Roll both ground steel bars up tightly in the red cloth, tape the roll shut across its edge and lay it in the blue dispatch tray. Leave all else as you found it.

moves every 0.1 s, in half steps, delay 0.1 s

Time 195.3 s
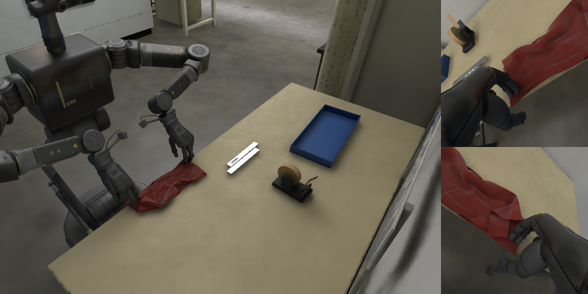C540 R418689415498600502577503437036t515521624i524573625m506572625r490540566l479539560e342622378 L459689465498600501423497563036t515479624i524427626m506427625r490460566l479461560e474626551

Rm500501501 Lm501501500
hold
Ri501499500 Li500501500
hold
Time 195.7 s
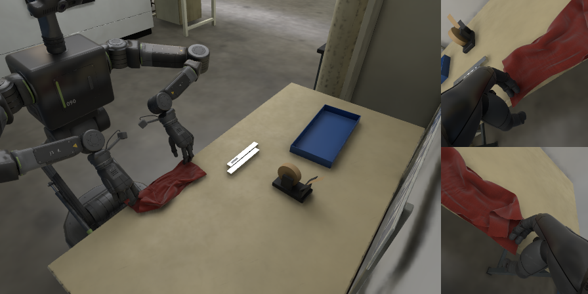C540 R418689415498600502577503437036t515521624i524572625m506572625r490540566l479539560e342622378 L459689465498600501423498563036t515479624i524427625m507428625r490460566l479461560e474626551

R496504501500500500500 L499506504500500500500
R494506503494500494500 L497506506497500494500m499499500
R493508504487500487500e500510500 L496508507490500484500
R490510504477500475500e501522501 L493512507479500473500
R490512504469500463500e501538504 L492514509470500462500
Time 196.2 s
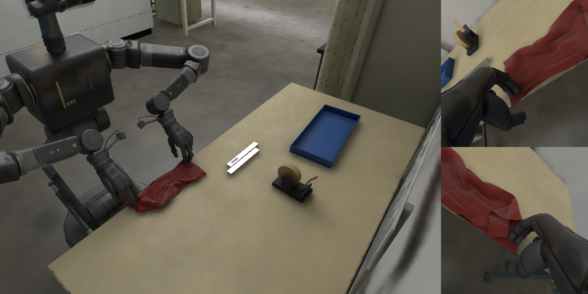C540 R418690415507600493577490437036t515521624i524572625m506572625r490540566l479539560e342624378 L459689465508599493423510563035t515479624i524428625m506428625r490460566l479461560e474629553

R492514506462500453500i499501500e506556508 L493514510463500455500
R494514506459500448500t500503500i499497500m500498500e513566516 L494514509459498448500t500497500i500503500m500502500
R499512504457500446500i499498500m500498500e518570518 L499514507456498448500i500502500m500501500
R501510501457500444500t500507499i500496500m500496499r500500498l500500499e510582524 L500512503455500446500t501492498i500504499m500504499r500500499l500500498
